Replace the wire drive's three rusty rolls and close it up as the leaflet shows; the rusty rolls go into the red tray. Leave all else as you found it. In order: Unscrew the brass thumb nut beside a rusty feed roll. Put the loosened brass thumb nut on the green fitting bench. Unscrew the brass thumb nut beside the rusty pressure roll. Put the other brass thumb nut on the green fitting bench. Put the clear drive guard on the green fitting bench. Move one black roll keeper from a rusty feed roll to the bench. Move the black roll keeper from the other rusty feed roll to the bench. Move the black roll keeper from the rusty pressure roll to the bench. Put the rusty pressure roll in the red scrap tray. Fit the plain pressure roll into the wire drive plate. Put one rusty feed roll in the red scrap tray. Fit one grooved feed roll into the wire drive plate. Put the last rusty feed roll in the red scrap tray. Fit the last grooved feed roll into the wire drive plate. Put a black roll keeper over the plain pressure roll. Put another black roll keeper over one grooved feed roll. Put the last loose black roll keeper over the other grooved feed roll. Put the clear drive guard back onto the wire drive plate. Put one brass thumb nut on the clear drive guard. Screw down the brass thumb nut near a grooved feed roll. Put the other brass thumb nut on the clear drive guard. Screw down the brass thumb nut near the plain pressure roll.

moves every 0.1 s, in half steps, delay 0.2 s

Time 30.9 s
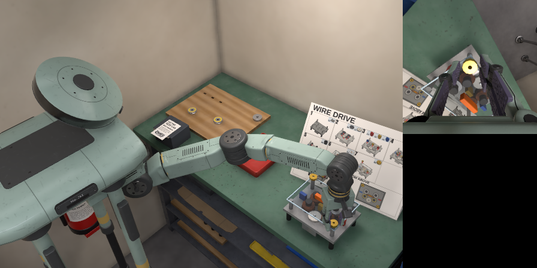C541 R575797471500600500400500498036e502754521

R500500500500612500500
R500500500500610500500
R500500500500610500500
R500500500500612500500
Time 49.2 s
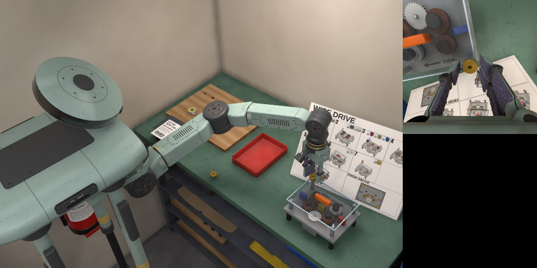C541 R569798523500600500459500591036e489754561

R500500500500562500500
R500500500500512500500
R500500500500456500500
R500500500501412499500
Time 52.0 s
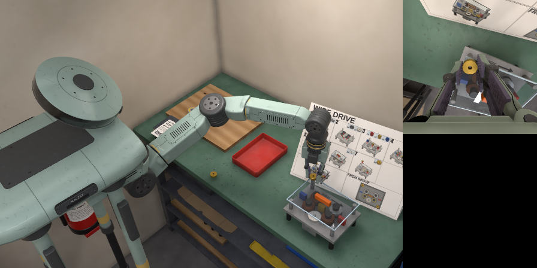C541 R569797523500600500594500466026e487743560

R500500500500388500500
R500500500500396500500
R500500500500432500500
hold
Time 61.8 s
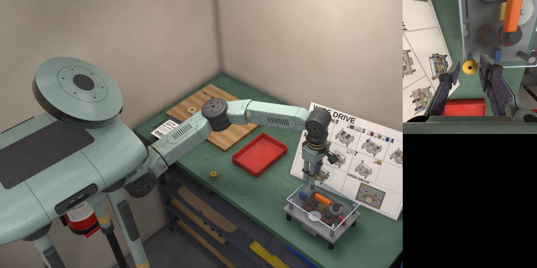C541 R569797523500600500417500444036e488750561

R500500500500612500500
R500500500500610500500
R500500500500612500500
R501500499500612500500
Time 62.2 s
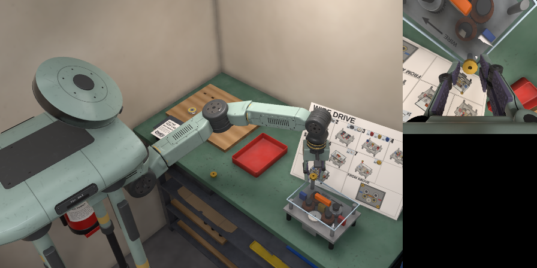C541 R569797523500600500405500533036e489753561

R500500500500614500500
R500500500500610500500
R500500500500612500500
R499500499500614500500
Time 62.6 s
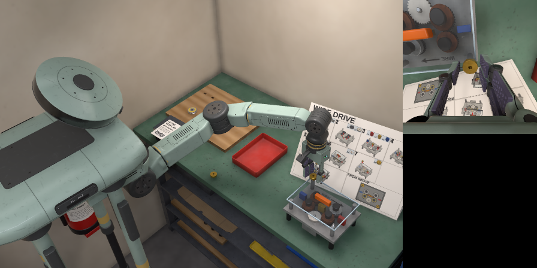C541 R569797523500600500450500586036e489754561

R499500499500604500482
R500500500500562500500
R500500500500512500500
R500500500500456500500
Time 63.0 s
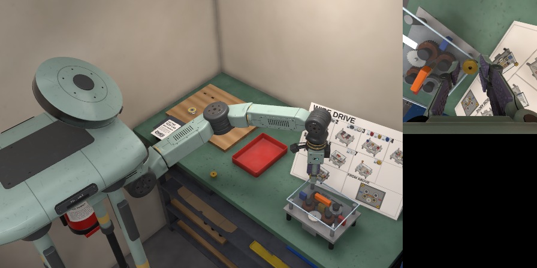C541 R569797523500600500524500597035e489755561

R500500500500412500500
R500500500500392500500
R500500500500388500500
R500500500500388500500
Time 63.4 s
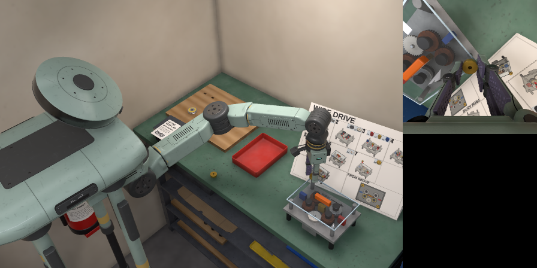C541 R569797523500600500474500597027e489754561

R500500500500390500500
R500500500500390500500
R500500500500390500500
R500500500500390500500
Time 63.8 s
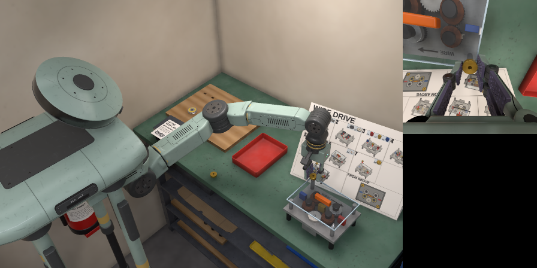C541 R569797523500600500417500556026e489753561

R500500500500388500500
R500500500500386500500e501500499
R500500500500388500500
R500500500500388500500
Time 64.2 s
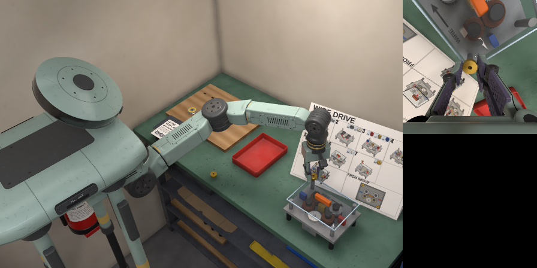C541 R569797523500600500403500478026e488751561

R500500500500388500500
R500500500500390500500
R500500500500390500500
R500500500500390500500
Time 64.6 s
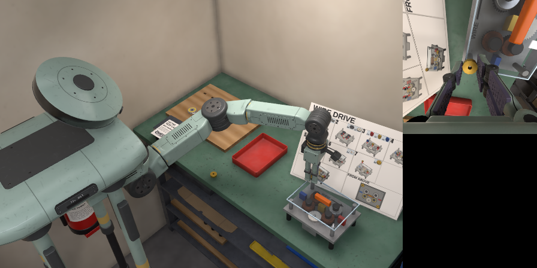C541 R569797523500600500450500413026e488750561

R500500500500386500500
R500500500500390500500
R500500500500388500500
R500500500500388500500
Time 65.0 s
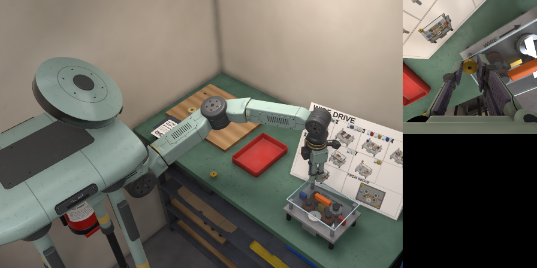C541 R569797523500600500529500404026e488748560

R500500500500388500500
R500500500500390500500
R500500500500386500500
R500500500500386500500
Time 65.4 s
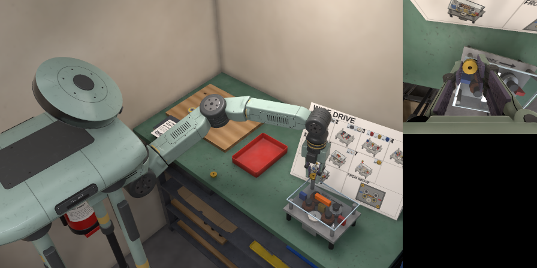C541 R569797523500600500589500455026e487745560

R500500500500388500500
R500500500500390500500
R500500500500398500500
R500500500500432500500
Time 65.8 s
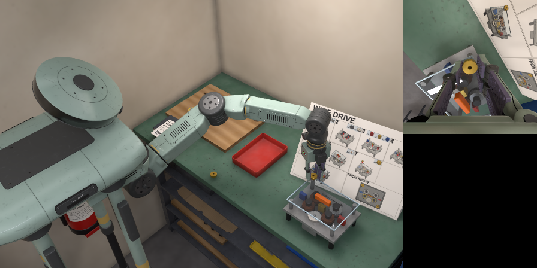C541 R569797523500600500594500535026e486742559

hold
hold
hold
R500500500500502500514
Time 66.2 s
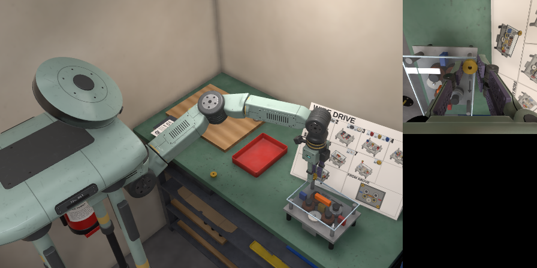C541 R569797523500600500572500569026e486740558

R500500500500510500510
R500500500500548500500
R500500500500588500500
R500500500500606500500
R500500500500610500500
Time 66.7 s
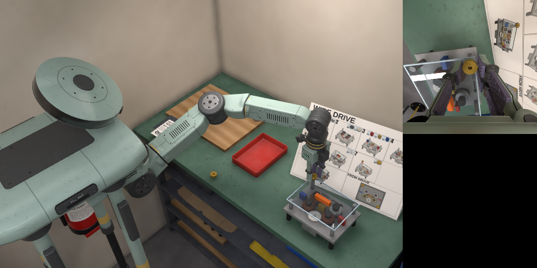C541 R569797523500600500591500541033e486741559

R500502500500612500500
R500500500500612500500
R500500500500610500500
R501500501499612499500
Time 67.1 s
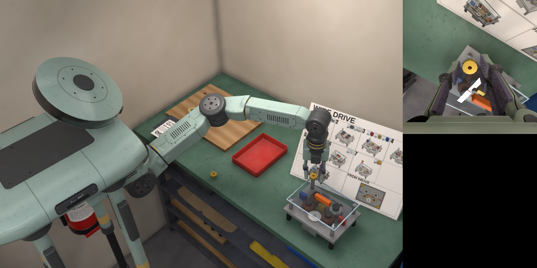C541 R569797523500600500592500461036e487744560

R500502500499612499500
R500500500500610500500
R500500500500612500500
R500500500501612499500
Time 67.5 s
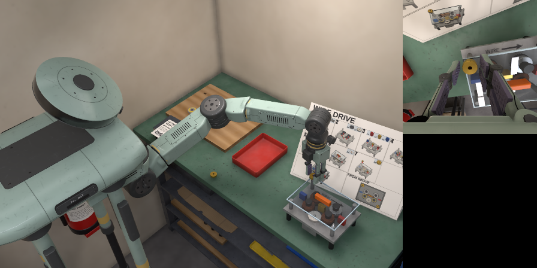C541 R569797523500600499545500411036e487747560

R500502500501612499500
R500500500500610500500
R501500501500610500500
R500500500500612500500
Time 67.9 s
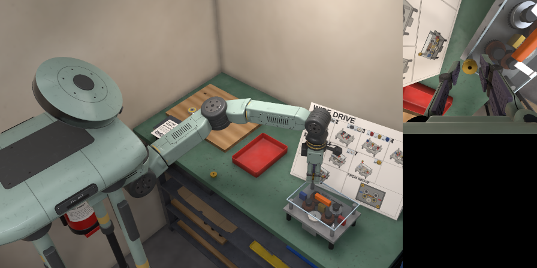C541 R569797523500600500465500406036e488749561

R500500500500614500500
R500500500500612500500
R500500500500610500500
R500500500500610500500
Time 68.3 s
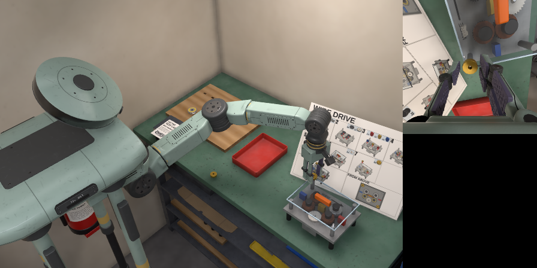C541 R569797523500600500407500463036e488751561

R500500500500610500500
R501500499500610500500
R500500497500614500500
R499500499500612500500
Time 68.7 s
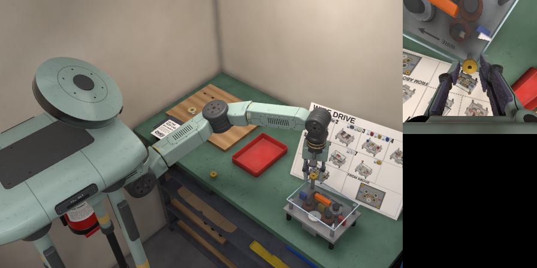C541 R569797523500600500409500542036e489753561

R500500500500612500500
R500500500500612500500
R500500500500612500500
R500500500500602500482
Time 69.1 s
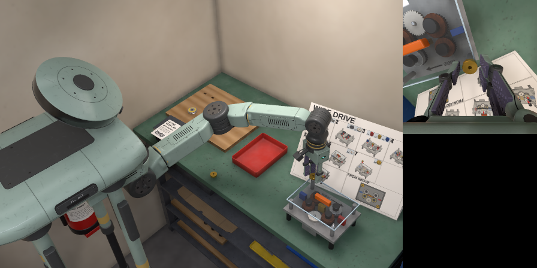C541 R569797523500600500469500595036e489754561

R500500500500564500500
R500500500500514500500
R500500500500456500500
R500500500500410500500
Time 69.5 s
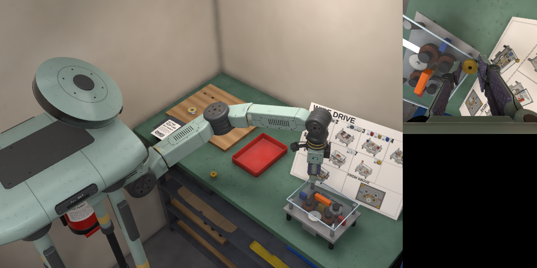C541 R569797523500600500527500596027e489755561

R500500500500388500500
R500500500500388500500
R500500500500388500500
R500500500500388500500
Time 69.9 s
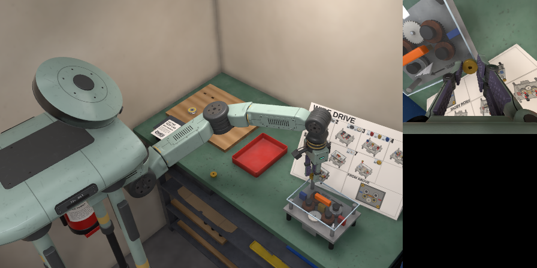C541 R569797523500600500464500593026e489754561

R500500500501386501500
R500500500501386501500
R500500500500386500500
R500500500500386500500
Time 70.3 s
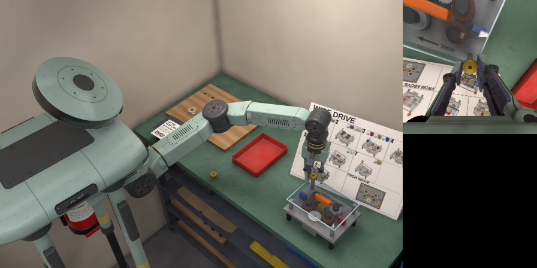C541 R569797523500600500407500536026e489753561

R500500500500388500500
R500500500500386500500e500498500
R500500500500388500500
R500500500500386500500
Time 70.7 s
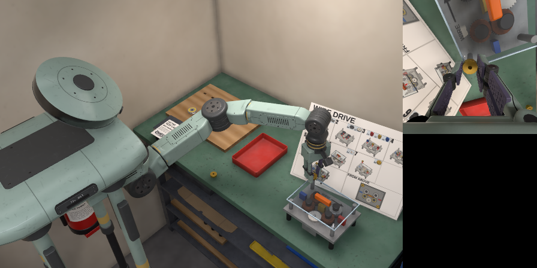C541 R569797523500600500416500446026e488751561

R500498500500386500500
R500498500500386500500
R500498500500388500500
R500498500500388500500
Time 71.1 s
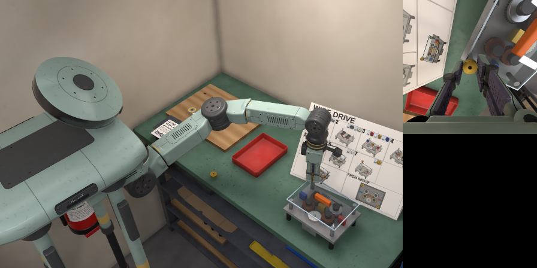C541 R569797523500600500474500404026e488749561

R500498500500388500500
R500498500500394500500
R500498500500432500500
R500498500500476500500
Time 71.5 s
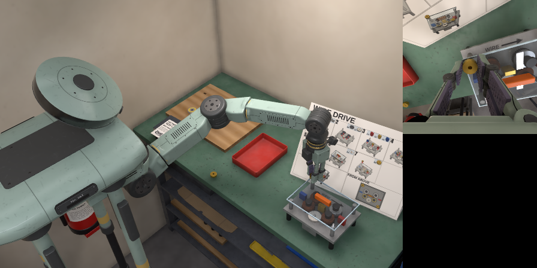C541 R569797523500600500553500415026e487747560

hold
hold
R496484502500502500500
R489470506500504500500
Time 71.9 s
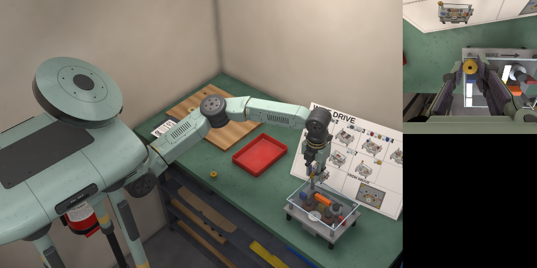C541 R569796523500600500569500427026e487746560

R466472523500512500500
R441484538500518500500
R424498550499524501500
R415506555499528501500
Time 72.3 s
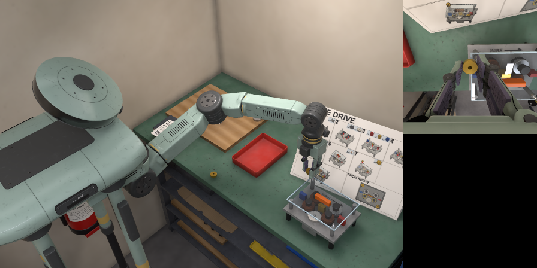C541 R564792526500600501564500423026e484743563

R409514558499528501500
R411516556499528501500
R412520558500528503500
R412522558500528503500
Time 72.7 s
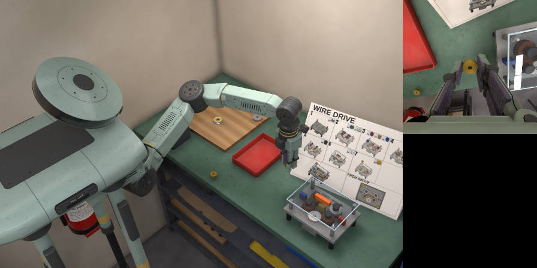C541 R546794537501600500548499412026e469742579

R411524556500528503500
R409526558499528501500
R413528556499528501500e410530545
R413532556500528503500e408536541
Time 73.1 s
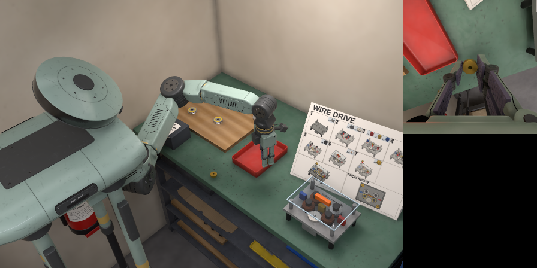C541 R527798549501600500529500404026e451744592

R415534555500528503500
R412536555500528503500
R415536552500528500500
R417540552500528500500
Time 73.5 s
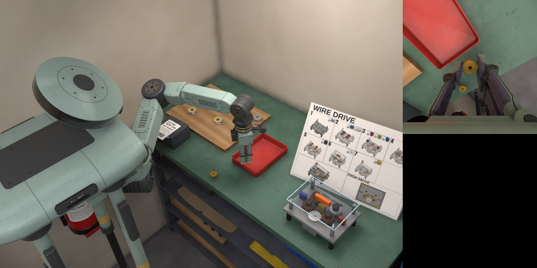C541 R509805561500600500509500400026e431751601

R420546552499528501500
R424552550500528503500
R439556540501524501500
R456556527501520501500
